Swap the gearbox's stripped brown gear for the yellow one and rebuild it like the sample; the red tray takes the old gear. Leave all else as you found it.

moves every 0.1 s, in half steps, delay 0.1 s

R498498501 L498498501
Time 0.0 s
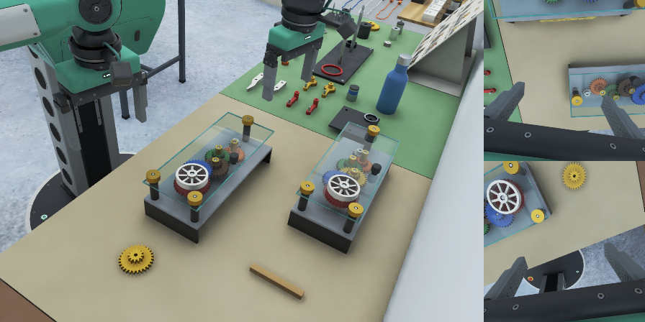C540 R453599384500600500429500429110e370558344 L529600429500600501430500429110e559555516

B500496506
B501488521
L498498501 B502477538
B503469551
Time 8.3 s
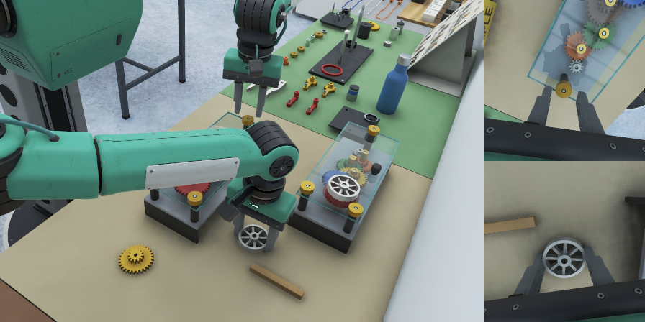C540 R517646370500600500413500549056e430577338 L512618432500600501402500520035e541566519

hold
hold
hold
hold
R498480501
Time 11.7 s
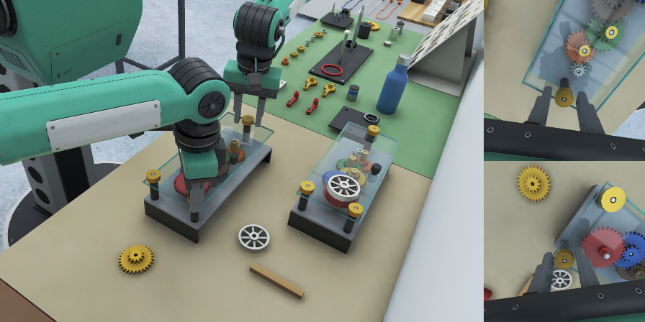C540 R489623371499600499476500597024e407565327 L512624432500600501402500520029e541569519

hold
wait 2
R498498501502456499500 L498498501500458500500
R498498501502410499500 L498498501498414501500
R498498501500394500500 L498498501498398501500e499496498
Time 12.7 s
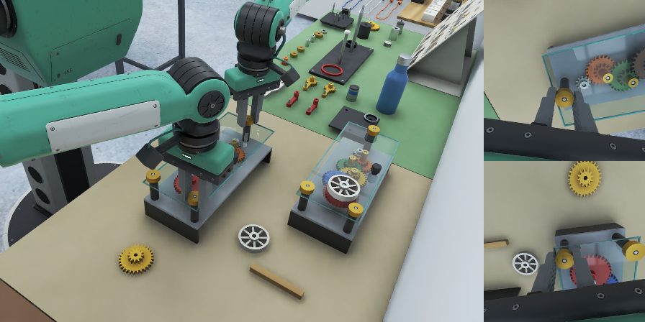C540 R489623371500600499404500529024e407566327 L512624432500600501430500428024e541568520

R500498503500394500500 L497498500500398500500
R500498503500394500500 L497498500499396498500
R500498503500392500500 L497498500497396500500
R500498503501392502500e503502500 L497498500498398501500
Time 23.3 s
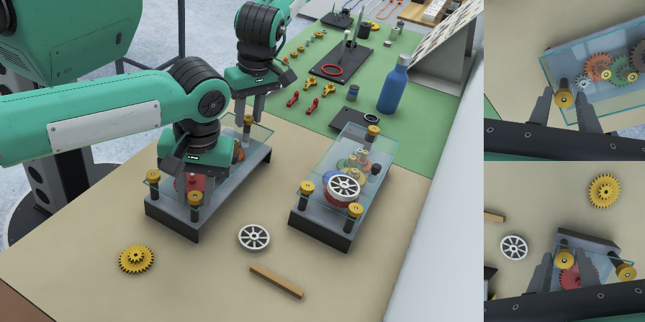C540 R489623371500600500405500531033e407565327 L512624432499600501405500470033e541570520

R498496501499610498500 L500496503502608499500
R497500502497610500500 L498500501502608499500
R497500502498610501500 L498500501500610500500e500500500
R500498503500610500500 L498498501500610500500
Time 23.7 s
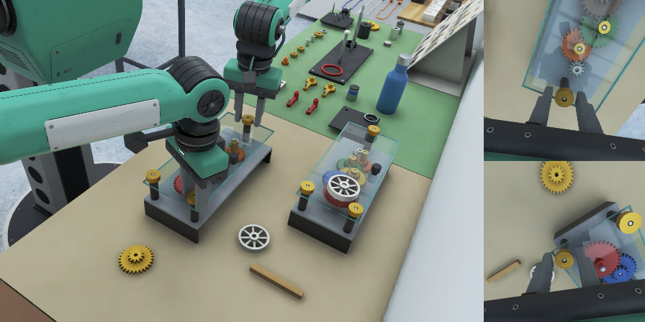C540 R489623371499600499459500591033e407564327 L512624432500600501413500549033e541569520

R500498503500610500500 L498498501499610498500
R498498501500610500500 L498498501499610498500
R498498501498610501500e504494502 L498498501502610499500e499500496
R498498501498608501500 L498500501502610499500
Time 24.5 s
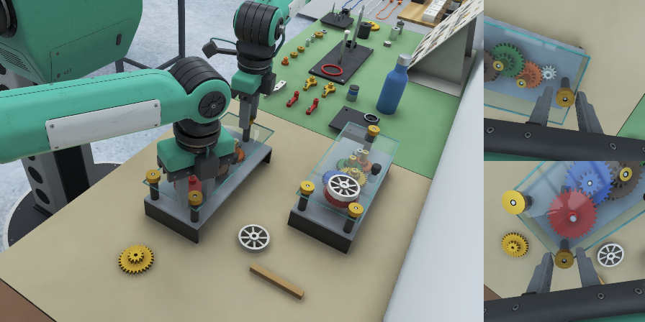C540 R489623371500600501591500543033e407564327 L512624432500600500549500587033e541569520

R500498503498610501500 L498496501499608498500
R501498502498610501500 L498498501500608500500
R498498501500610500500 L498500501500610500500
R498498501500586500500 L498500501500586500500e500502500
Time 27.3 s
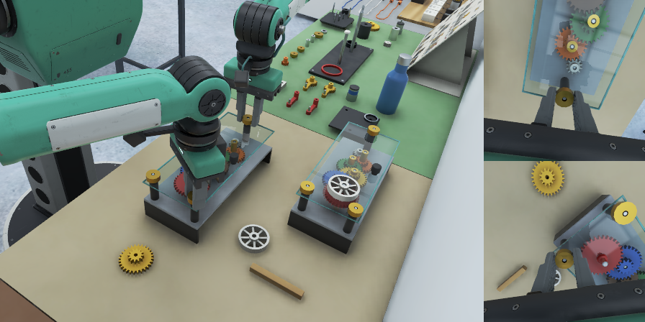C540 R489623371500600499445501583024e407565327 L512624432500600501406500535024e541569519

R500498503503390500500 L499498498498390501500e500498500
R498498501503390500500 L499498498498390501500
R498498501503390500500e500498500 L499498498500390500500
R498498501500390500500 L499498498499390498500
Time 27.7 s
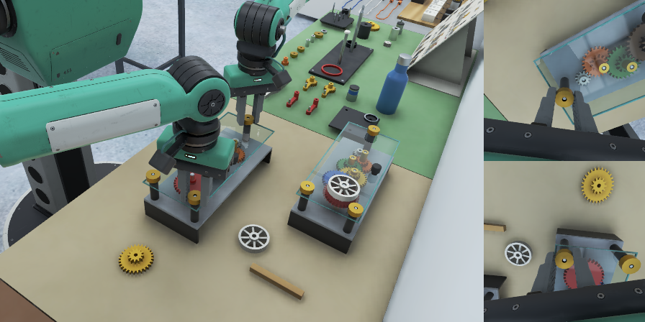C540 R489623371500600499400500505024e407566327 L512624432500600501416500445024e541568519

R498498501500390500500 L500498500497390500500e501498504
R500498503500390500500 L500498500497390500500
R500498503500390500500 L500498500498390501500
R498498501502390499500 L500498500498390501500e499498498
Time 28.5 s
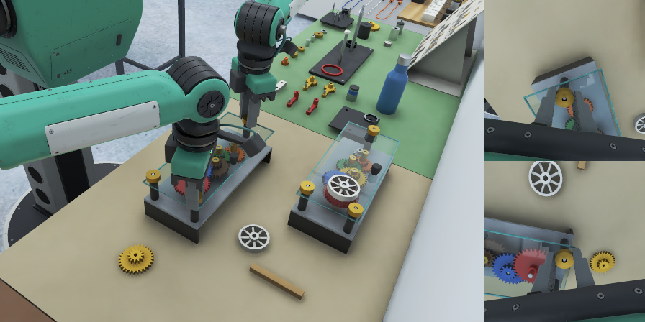C540 R489622371500600500494500400024e407567327 L512624432499600500554501416024e541568520

R498498501500460500500 L500498500499458498500
R498498501500490500500
hold
hold
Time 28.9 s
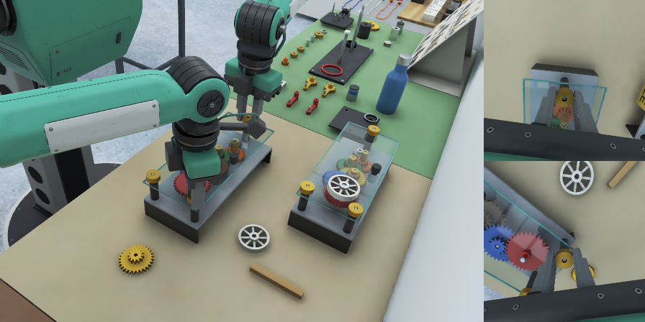C540 R489622371500600500533500405024e407566327 L512624432499600500582501443024e541567520

R498498501500500500510 L498498501500502500510
R498498501500500500509 L498498501500502500509
hold
hold
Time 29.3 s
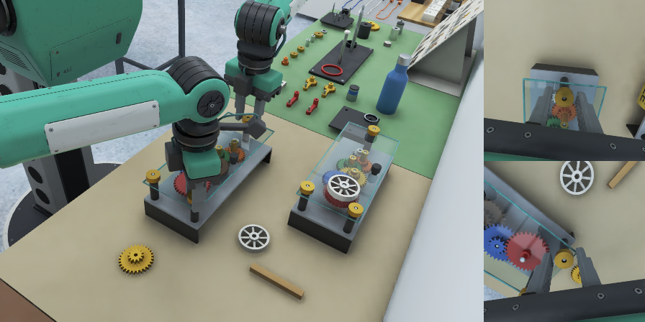C540 R489623371500600500533500406033e407566327 L512624432499600500582501442033e541567520

R500498503500526500500 L498498501499524498500
R500498503500570500500 L498498501499568498500
R498498501500600500500 L500500503500600500500
R498498501500608500500 L500500503500610500500e500502500
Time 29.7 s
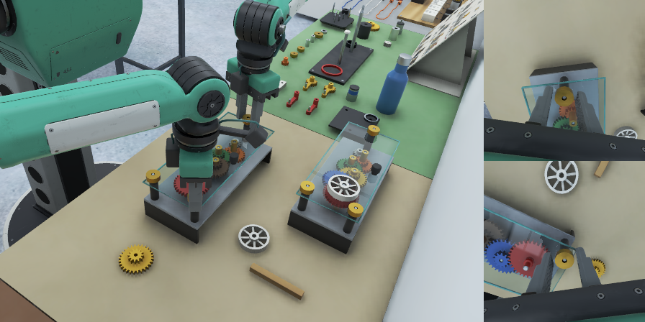C540 R489622371500600500489500401033e407566327 L512624432500600500549500413033e541568520

R498498501498610501500 L498498501500610500500
R498498501498610501500 L498496501500610500500
R498498501499610498500 L498498501502610499500
R498498501499610498500 L501498502502610499500e499498496
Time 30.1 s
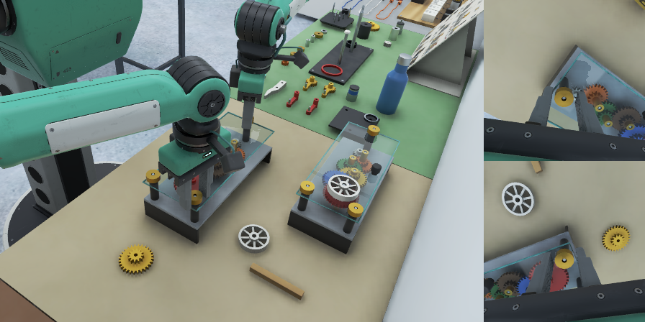C540 R489622371500600500425500433033e407566327 L512623432499600500478500402033e541568520

R498498501500610500500e504494502 L498498501500610500500
R500498503500610500500 L498498501500610500500
R500496503500610500500 L500498503500610500500
R498500501500610500500 L500500503500610500500
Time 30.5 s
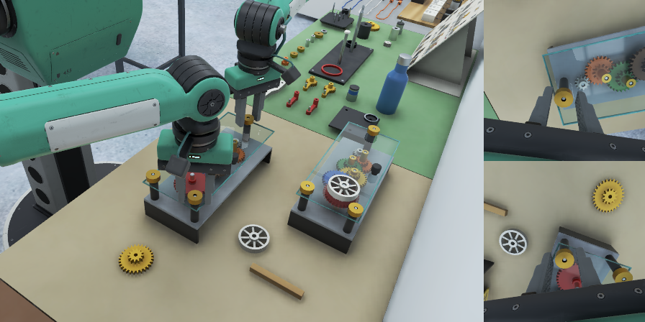C540 R489622371500600499401500511033e407565327 L512623432500600501413500450033e541568519

R498498501498610501500e504496502 L498498501502608499500e502502496
R498498501498608501500 L498498501500610497500
R498498501500608500500 L498498501499610498500e500500500
R498498501500610500500 L500500503500610500500
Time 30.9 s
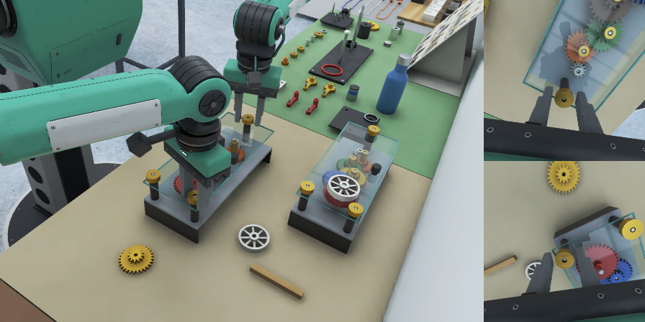C540 R489622371499600500440500580033e408565327 L512623432500600501405500531033e541569519

R500498503498610501500 L498498501502610499500
R500498503498610501500e504494502 L500498500500610500500e502500499
R498498501499610498500 L498498501500610500500
R497498502499610498500 L500498503499610498500
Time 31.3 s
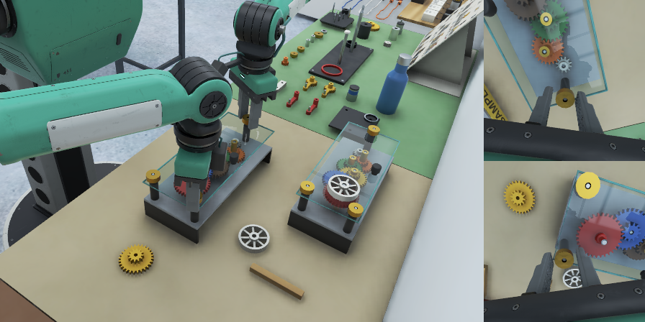C540 R489622371499600500520500598033e408564327 L512624432500600500459500591033e541569519

R497498502498610501500 L498498501499610498500
R500498503498610501500e504492502 L498498501502610499500e502500499
R501498502500610500500 L498500501502610499500
R498498501500610500500 L498498501500610500500
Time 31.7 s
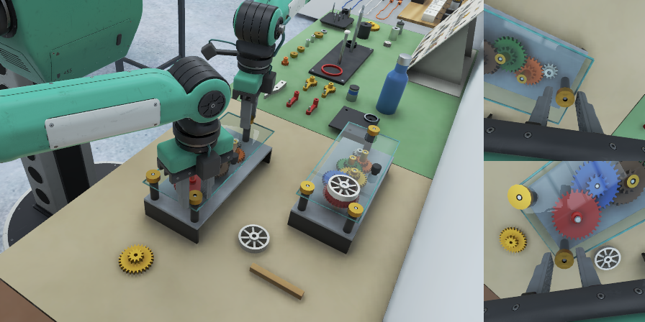C540 R489623371500600500586500551033e407563327 L512624432501600500540500592033e541570520

R498498501498610501500 L498498501500610500500e500502500
R498498501498610501500 L500500503500610500500
R500498503500610500500 L500500503500608500500
R498498501500610500500 L498498501500608500500e500498500
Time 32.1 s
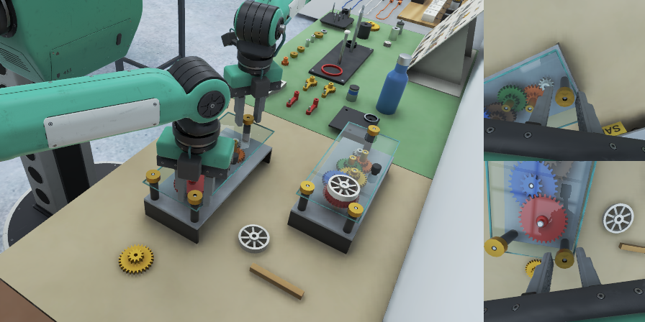C540 R489623371500600501592500461033e407563327 L512624432500600500597500523033e541570520

R498498501500584500500 L498498501500586500500
R498498501500540500500 L498498501499542498500
hold
L500498503500500500500
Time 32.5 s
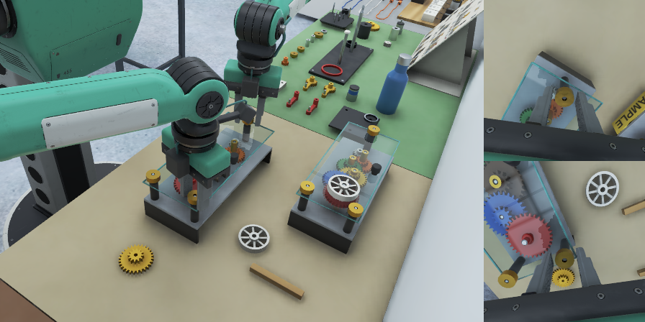C540 R489623371500600501571500429033e407563327 L512624432500600499599500483033e541570520

R500498503498500501467 L500498503500500500467
Re507492503 L498498501
hold
hold
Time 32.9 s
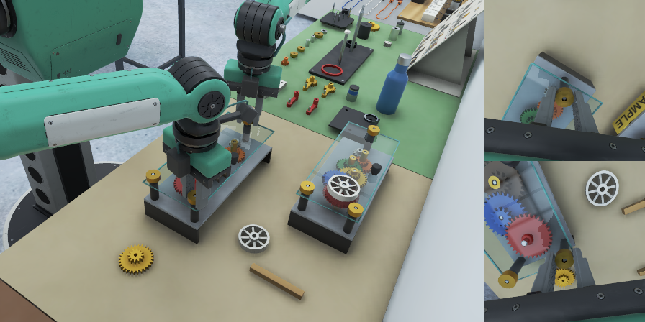C540 R489623371500600500571500429024e407562327 L512624432500600499599500483024e541570520

R498498501500474500500 L498498501500474500500
R498498501502430499500 L498498501500430500500
R498498501502402499500 L498498501500400500500
R498498501500392500500 L498498501498392501500e500502500
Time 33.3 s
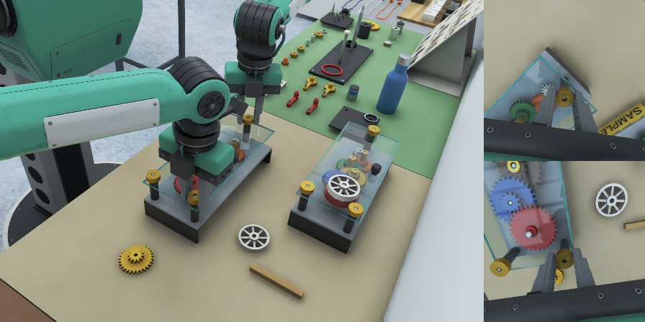C540 R489623371500600501594500466024e407563327 L512624432500600500596500528024e541570520

R498498501500390500500 L498498501498390501500
R498498501502390499500 L498498501500390500500e499498496
R498498501502390499500 L498498501498390501500
R498498501502390499500e504502502 L498498501498390501500e500500497
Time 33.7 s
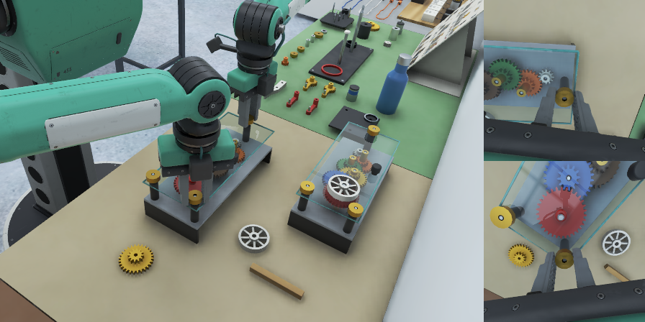C540 R489623371499600500588500547024e407564327 L512623432501600500544500590024e541570520

R498498501500390500500 L498498501498390501500
R498498501502390499500 L498498501498390501500
R498498501502390499500 L498498501498390501500e500498500
R498498501502390499500 L497498500498390501500
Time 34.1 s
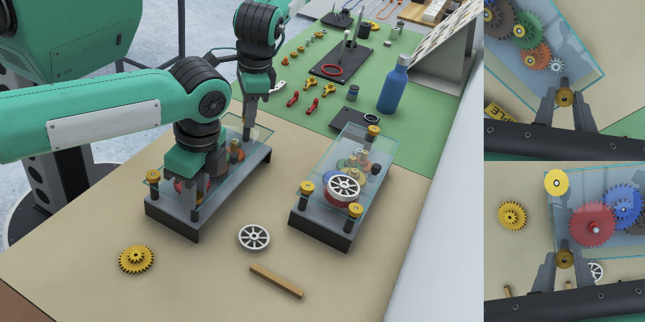C540 R489622371499600500535500594024e407564327 L512623432501600500473500596024e541570520

R498498501502390499500e504498502 L497498500498390501500
R498498501502390499500 L497498500498390501500
R498498501502390499500 L497498500498390501500e500494500
R498498501502390499500 L497498500500390500500
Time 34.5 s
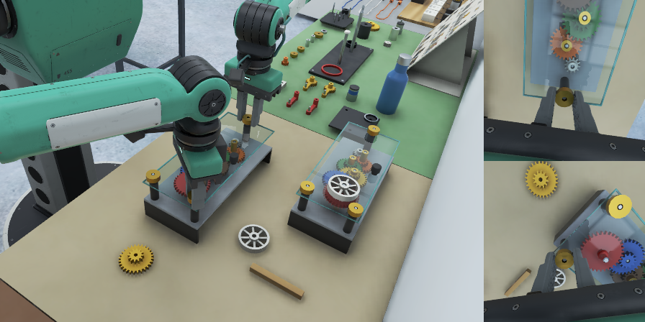C540 R489622371500600499445501583024e407564327 L512623432500600501407500535024e541569519

R498498501503390500500 L499498498499390498500
R498498501501390502500 L499498498497390500500
R498498501500390500500 L499498498497390500500e500502500
R500498503503390500500 L499498498498390501500
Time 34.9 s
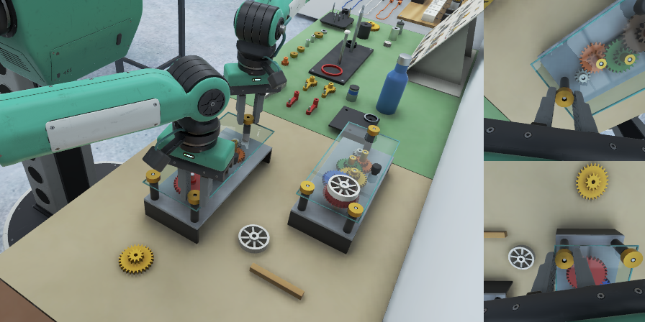C540 R489622371500600499401501515024e407566327 L512623432500600501411500455024e541568519

R498498501501390502500 L499498498498390501500
R498498501500390500500e503502500 L500498500499390498500e499496498
R498498501500390500500 L500498500497390500500
R498498501500390500500 L500498500497390500500
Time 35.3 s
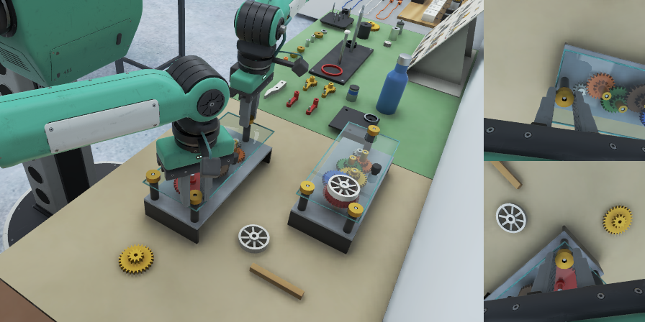C540 R489622371501600499416500446024e407566327 L512623432499600501463501407024e541568519

R498498501500390500500e503500500 L500498500500390500500e499496498
R498498501500390500500 L500498500498390501500
R498498501500390500500 L500498500497390500500
R498498501501390502500 L500498500499390498500e500494500
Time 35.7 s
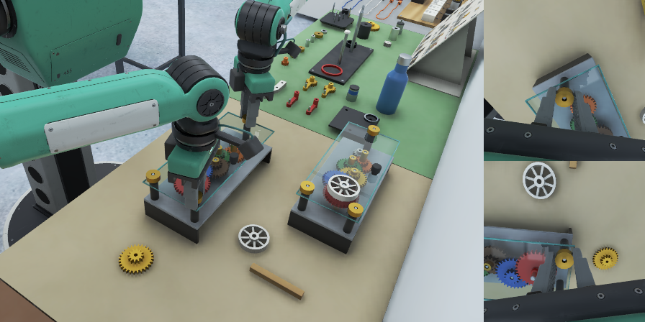C540 R489622371501600500484500401024e407567327 L512623432499600500544501410024e541568520

R498498501501414502500 L500498500499414498500
R498498501502460499500 L500498500500458500500
R498498501502490499500
hold
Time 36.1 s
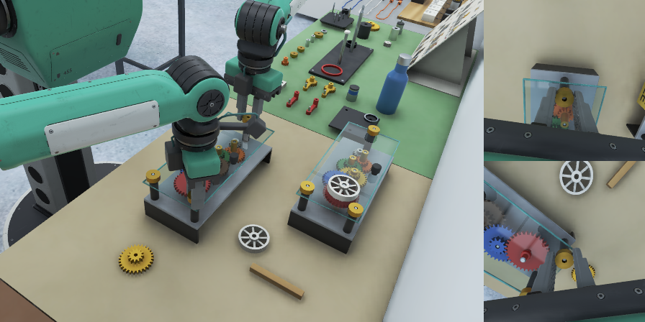C540 R489622371501600500533500405024e407567326 L512623432499600500582501443024e541567520

hold
R498498501500500500510 L498498501499500498510
R498498501500500500509 L498498501499500498509
hold
L498498501500502500500
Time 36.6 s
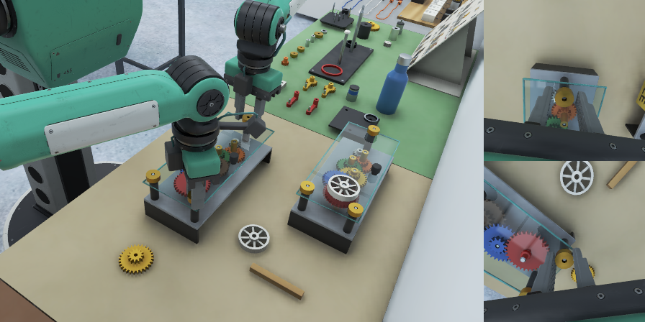C540 R489622371501600500533500405024e407567327 L512623432500600500582500443034e541567520

hold
hold
R500498503500526500500 L498498501500524500500
R500498503500570500500e504492502 L498498501500568500500
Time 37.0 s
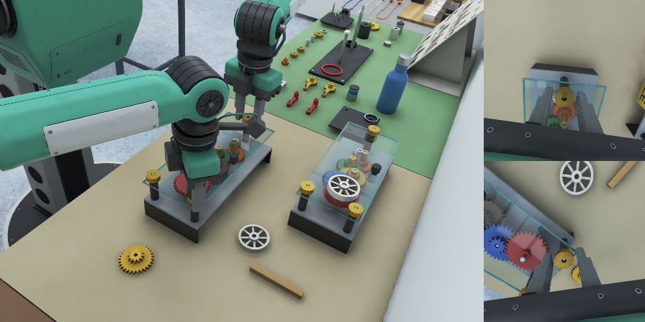C540 R489622371501600500533500405033e407567326 L512623432500600500582500442033e541567520

R498498501500598500500 L500500503500600500500
R498496501500608500500 L500498503500608500500e501504502
R498496501500610500500 L498498501500610500500
R500498503498610501500 L498500501500610500500
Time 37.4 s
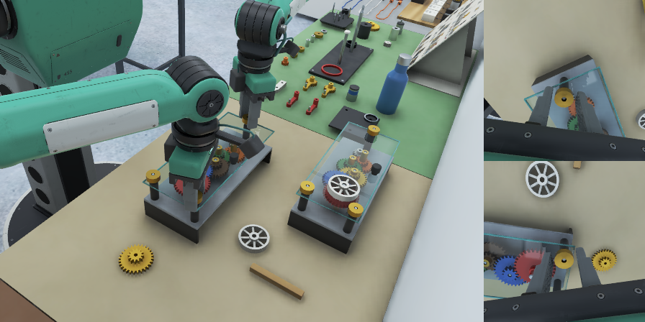C540 R489622371501600500459500409033e407565327 L512623432499600500520500402033e541568520

R498502501498608501500 L498502501500608500500e499504496
R498498501500608500500 L501498502499608498500
R498498501500610500500 L500496503500610497500
R498498501500610500500 L497498502502610499500e500502497
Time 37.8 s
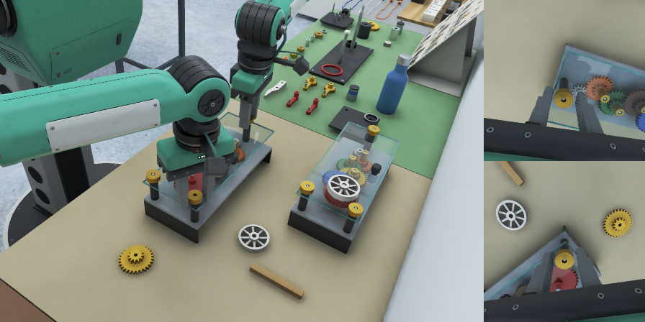C540 R489622371500600500409500459033e407566327 L512623432499600500450500413033e541568520

R500498503500610500500 L498498501500610500500
R498498501497610500500 L500498500500610500500
R498498501498610501500 L500498503502610499500e499500496
R498498501500608500500e504498502 L500498503502608499500
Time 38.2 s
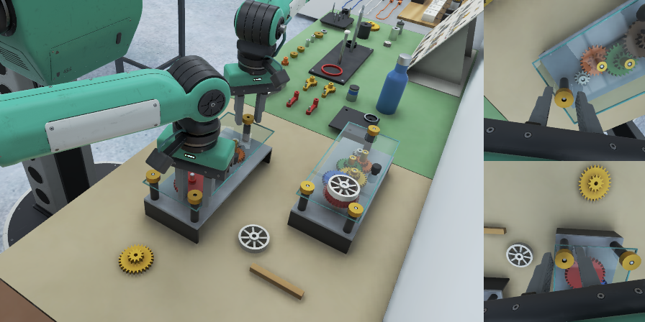C540 R489622371500600499413500549033e407566327 L512623432500600501401500489033e541569519

R498498501500608500500 L498498501500608500500
R498496504497610500500 L498498501500610500500
R500498503498610501500e504494502 L498500501499610498500e502502499
R498498501500610500500 L498498501499610498500
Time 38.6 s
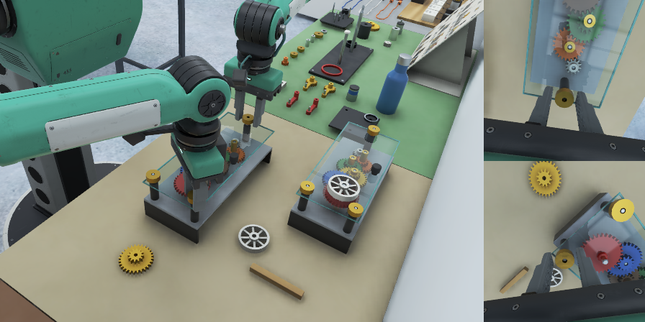C540 R489622371499600500467500595033e407565327 L512623432500600501418500557033e541569519

R498498501500610500500 L500498503500608500500
R498498501498608501500 L498498501502608499500e501504502
R500498503498608501500 L498500501502610499500
R500498503497610500500e503496500 L498498501500610500500e497500500
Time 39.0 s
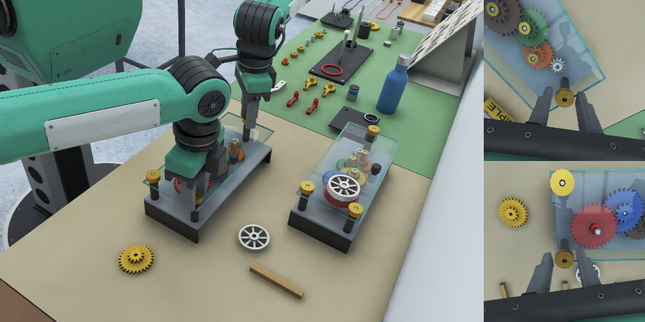C540 R489622371499600500556500583033e407564327 L512623432501600500497500600033e541570519

R498500501499610498500 L498498501500610500500
R498498501500610500500 L500498503499610498500
R498498501500610500500e504492502 L498498501500608500500e498502501
R500498503498608501500 L498500501500608500500
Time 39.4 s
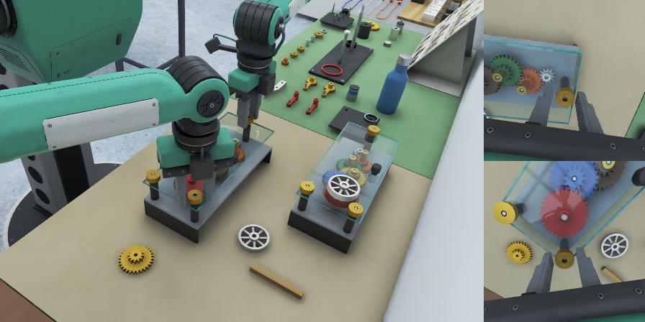C540 R489622371500600501597500524033e407564327 L512623432501600500565500576033e541570520

R500498503498608501500 L498498501500610500500
R498498501500610500500 L500498503500610500500e500502500
R498498501500586500500 L498498501500584500500
R498498501500540500500 L498498501500540500500
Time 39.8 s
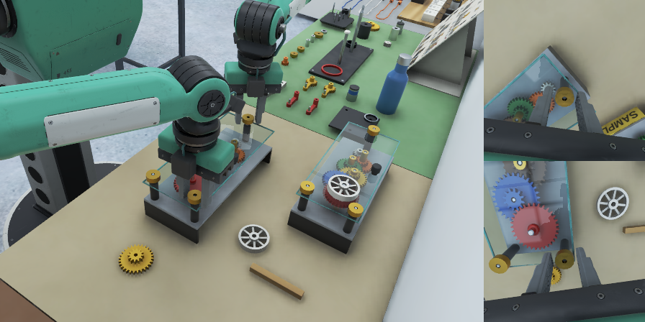C540 R489622371500600500583500445033e407562327 L512623432500600500600500504033e541570520

R498498501500510500500
hold
R498498501500500500467 L498500501499500498467
hold
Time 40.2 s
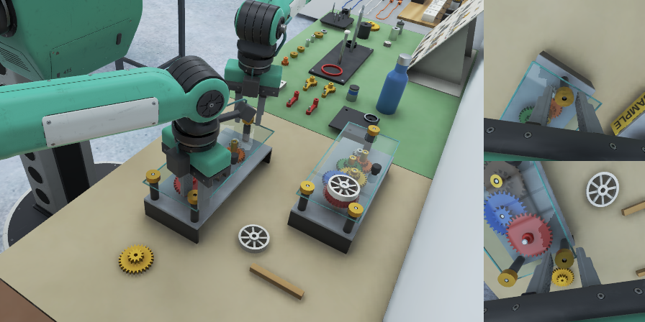C540 R489622371500600501572500430033e407562327 L512623432499600500599501486033e541570520

hold
L500498503
R500498503500476500500 L500498503500476500500
R500498503500434500500 L500498503500434500500
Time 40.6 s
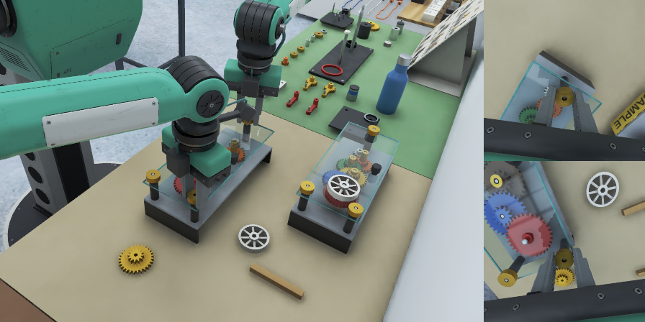C540 R489622371500600501572500430024e407562327 L512623431500600499599500486024e541570520

R498498501500408500500 L500498503500406500500e500496500
R498498501500400500500 L500498503498396501500
R498498501500398500500e503502500 L498498501498396501500
R498496501500398500500 L497498502500396500500
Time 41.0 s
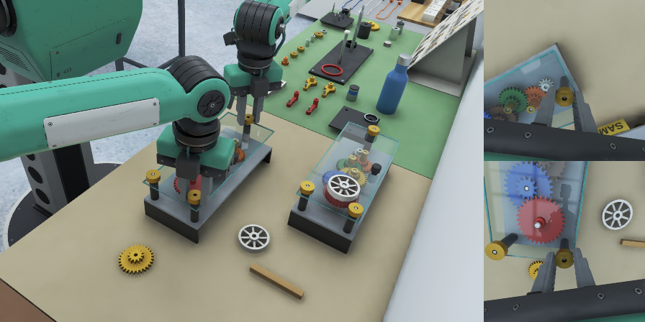C540 R489622371500600500600500494024e407563327 L512623432500600499583500555024e541570520

R498496501502398499500 L497496502500396500500e499496496
R498496501502398499500 L497496502498396501500
R498496501500398500500e503502500 L497496502498396501500
R498496501500398500500 L496496501498396501500
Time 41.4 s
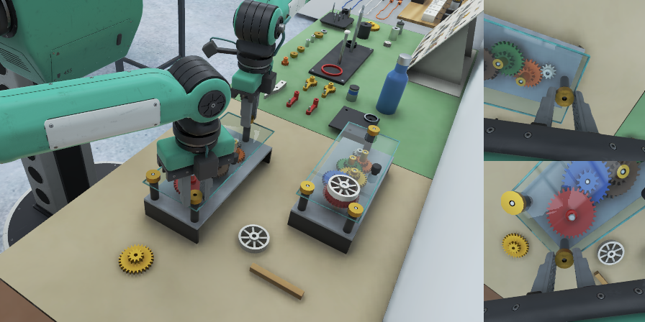C540 R489622371499600500576500565024e407564327 L512623432501600500520500598024e541569520

R498496501502398499500 L496496501498396501500e499498496
R498496501502398499500 L497496500498396501500
R498496501502398499500 L497496500498396501500
R498496501502398499500e503500500 L497496500498396501500e498498501
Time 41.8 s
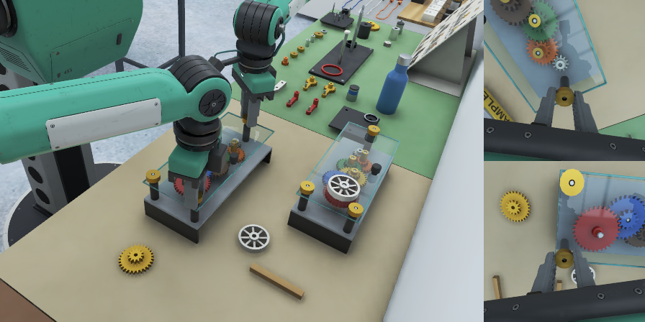C540 R489622371499600500518500598024e407564327 L512623432501600501453499588024e541569519

R498494501502398499500 L497496500497396500500
R498494501502398499500 L497494500497396500500
R498494501502398499500 L499494498497396500500e500500500
R498494501500398500500 L499494498497396500500
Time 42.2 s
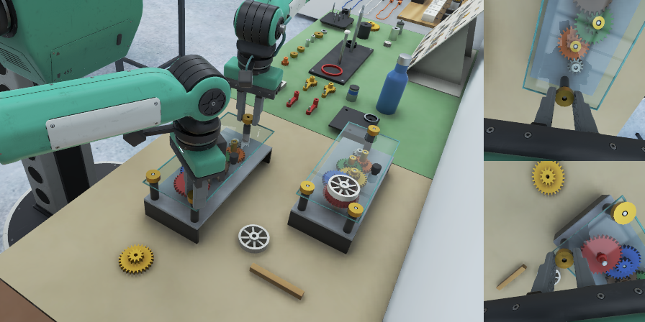C540 R489622371500600499444500583024e407565327 L512623432500600502404500529024e541569519

R498494501501400502500 L499494498497394500500e500496500
R498494501501398502500 L499494498497394500500
R498494501500398500500 L499494498499396498500
R498494501502398499500 L499494498499396498500e500492500
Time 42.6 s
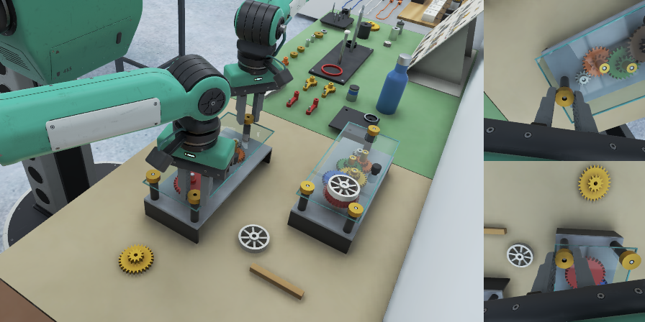C540 R489622371500600499402500521024e407565327 L512623432499600501412500452024e541568520

R498494501502398499500e501498502 L500494497497396500500
R498492501500398500500 L500494497499396498500
R498492501500398500500 L502492499499396498500
R498492501500398500500 L502492499499396498500e500492500
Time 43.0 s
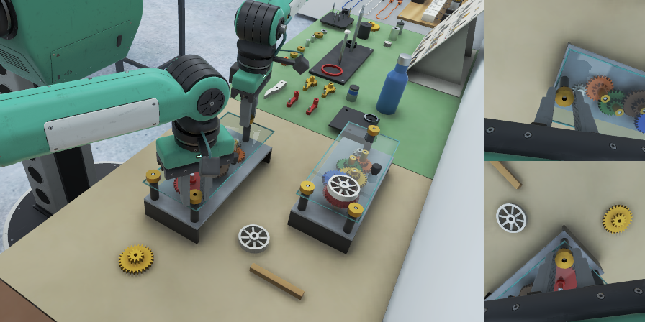C540 R489622371500600500415500447024e407566327 L511623432499600501472501404024e541568519

R498494501500422500500 L502492499499396498500e500488500
R500500503500462500500 L500492500499394498500
L500494500499418498500
R498500501 L500498500500462500500
